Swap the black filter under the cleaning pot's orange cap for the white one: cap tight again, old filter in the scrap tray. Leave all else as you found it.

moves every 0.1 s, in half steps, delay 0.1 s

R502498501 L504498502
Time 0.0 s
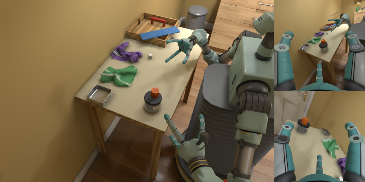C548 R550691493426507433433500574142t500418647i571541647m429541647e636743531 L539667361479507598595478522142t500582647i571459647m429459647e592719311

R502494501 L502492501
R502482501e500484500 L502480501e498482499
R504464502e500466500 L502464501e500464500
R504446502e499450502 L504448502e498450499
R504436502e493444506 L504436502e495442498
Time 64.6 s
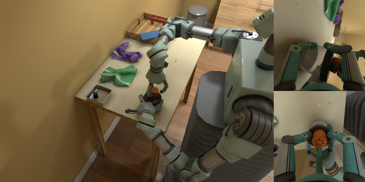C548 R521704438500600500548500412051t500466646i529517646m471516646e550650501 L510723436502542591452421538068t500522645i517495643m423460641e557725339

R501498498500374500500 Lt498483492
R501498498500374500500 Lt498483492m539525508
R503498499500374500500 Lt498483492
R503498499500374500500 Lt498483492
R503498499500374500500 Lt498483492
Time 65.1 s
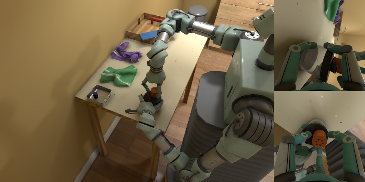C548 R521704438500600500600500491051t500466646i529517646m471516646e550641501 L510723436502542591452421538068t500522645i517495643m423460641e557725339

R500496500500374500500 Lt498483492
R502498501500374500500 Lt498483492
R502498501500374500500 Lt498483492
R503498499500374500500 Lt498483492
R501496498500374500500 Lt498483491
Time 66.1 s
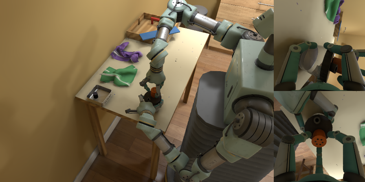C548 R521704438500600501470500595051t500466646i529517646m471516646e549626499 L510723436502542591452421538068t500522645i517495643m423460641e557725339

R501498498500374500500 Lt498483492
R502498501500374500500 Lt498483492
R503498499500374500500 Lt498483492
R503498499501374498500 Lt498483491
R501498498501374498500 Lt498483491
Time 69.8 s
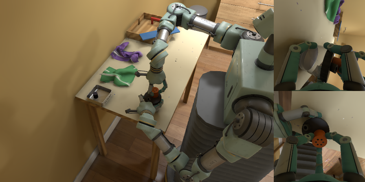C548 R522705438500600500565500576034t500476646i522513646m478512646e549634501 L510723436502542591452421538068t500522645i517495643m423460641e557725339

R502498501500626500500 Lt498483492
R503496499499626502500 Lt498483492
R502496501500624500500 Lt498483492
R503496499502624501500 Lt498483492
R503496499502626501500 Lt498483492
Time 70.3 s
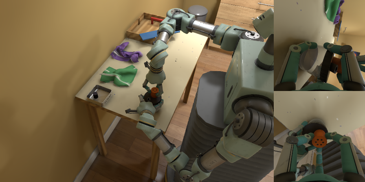C548 R522705438500600500599500489034t500476646i522513646m478512646e550642502 L510723436502542591452421538068t500522645i517495643m423460641e557725339

R503496499502626501500 Lt498483492
R503496499499626502500i469480479m531484480e503548497 Lt498483492
R502496501499626502500 Lt498484492
R502496501500626500500 Lt498484492
R503496499500626500500 Lt498483492
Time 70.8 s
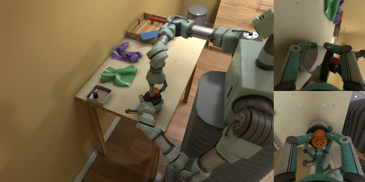C548 R522705438500600500546500411034t500476646i522513646m479512646e551651501 L510723436502542591452421538068t500522645i517495643m423459641e557725339

R503496499500624500500 Lt498483492
R503496499502624501500 Lt498484492
R503498499502618501500 Lt498484492
R503496499502608501500 Lt498484492
R503496499500592500500 Lt498484492
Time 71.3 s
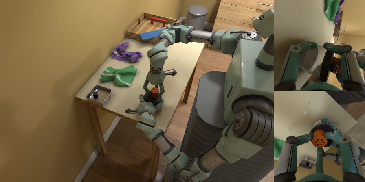C548 R522705438500600500454501411034t500476646i523512646m479513646e551660499 L510723436502542591452421538068t500522645i517495643m423459641e557725339

R503496499500578500500i466485479m527480481 Lt498484492
R503496499499564502500 Lt498484492
R503496499499552502500i463488479m524477482 Lt498484492
R501496498500536500500 Lt498484492
R501496498500520500500t501524488i462491479m521474482 Lt498483492
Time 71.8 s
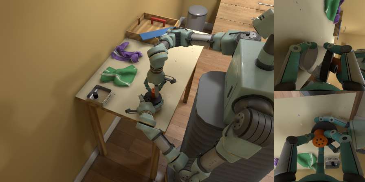C548 R522705438500600500412500452034t500476645i526507646m484517645e552665498 L510723436503542591452421538068t500522645i517495643m423459641e557725339

Rt501524488i460493478m519472482 Lt498484492
Lt498484492
Rt501524488i459495477m518470482 Lt498484492i484490496
Lt498484492
R500496500502496501500t501513495i476497491m510483492 Lt499492496i492496498m519513507
R500496500502484501500t500501500i500499500m501500500 L503504497t500501500i500500499m500500501
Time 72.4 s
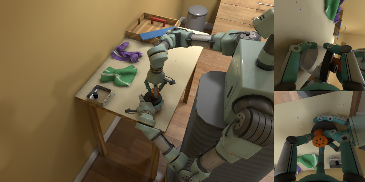C548 R522705438501600500409500458033t500476646i526507646m485518645e552666498 L510723435504542591452421539068t500521645i517495643m423459641e556725339

R500496500499474502500t500499500i501500500m499501500 L506502496t500502500i501499500m499499500
R501496498499470502500t500498500i502501500m498502500 L506498496t500503500i503497500m499499500
R501484498499476502500t500498499i502502499m497502499 L507496494t500503500i503496501m499499501
R503464499t500493499i505506499m491503500 L507494494t500512500i512489502m501499502
R505438498t500483499i510512500m483505501 L507494494t500532501i531478503m506501505
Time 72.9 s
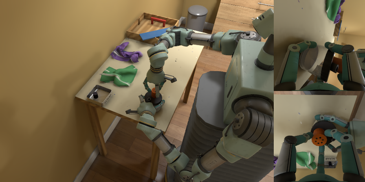C548 R521704438500600500418500442042t500471646i530508646m481520645e551664498 L511724435503542591451422538077t500526645i521494643m419457640e557725338

R512414499501496503500t500474500i516516501m476507502 L507494494t500542500i537474502m509502506
R518412499500490509500t500474500i520517500m474510501e492448507 L507494494t500534500i533478501m509503505
R519430502499482522500t500482500i517513500m479508500e504466515 L503502493t500527500i536474497m509504505
R521450503499476530500i510508500 L502504486t500514500i534475494m507504503
R522460501500472535500 L500504471i538472489m506503503
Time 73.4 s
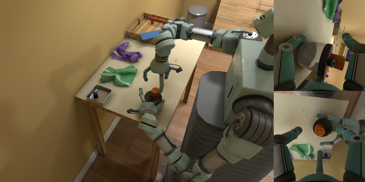C548 R524688438491600500423493436104t500439646i552529647m450530647e550653500 L512721434503541591452421537127t500578647i549478651m429458647e558725337

R523462502502472534500 L498500451t500503500i539470484
R524466500505474533500 L497492428t500501500i538469480
R521470498505478528500m499500500 L497478415i536466477m498500499e497492439
R519476497504484521500 L497462409i533466475m496499498e490488439
R512484499502490514500 L498448418i527468475
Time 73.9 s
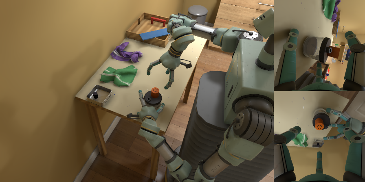C548 R528680439466594498442477422109t500437646i554531647m446531646e553649505 L512716423502541591453420537142t500582646i573468649m432460648e558724329

L499440429i520475478
R503496499501498503500 L498440446i499494497
L499450462i484511512
L501468478i482515514
L502482490i488512508
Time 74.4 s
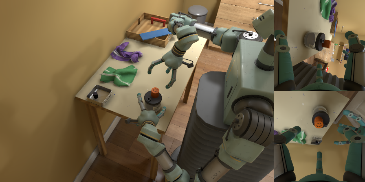C548 R529679438462593497445475420109t500437646i554531647m446531646e554648505 L511705409502542591451421538142t500582646i580450642m429459647e553721318

Li496505502
Li500501498
Li502499497
Lt500501500
hold
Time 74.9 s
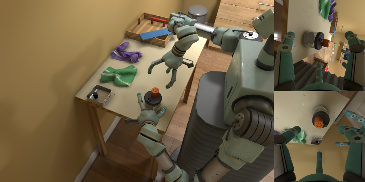C548 R529679438462593497445475420109t500437646i554531647m446531646e554647505 L511704409503542591451421538142t500581647i569460648m429459647e552720317

hold
hold
hold
hold
hold
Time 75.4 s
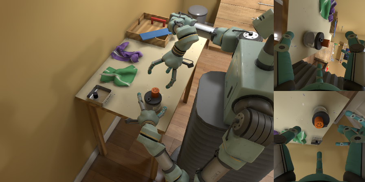C548 R529679438462593497445475420109t500437646i554531647m446531646e554648505 L511704409503542591451421538142t500582647i571459647m429459647e552720317

hold
hold
hold
hold
hold
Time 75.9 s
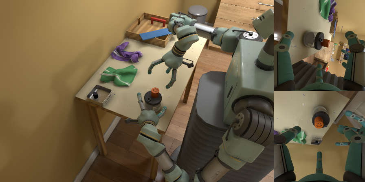C548 R529679438462593497445475420109t500437646i554531647m446531646e554648505 L511704409503542591451421538142t500582647i571459647m429459647e553720317

done
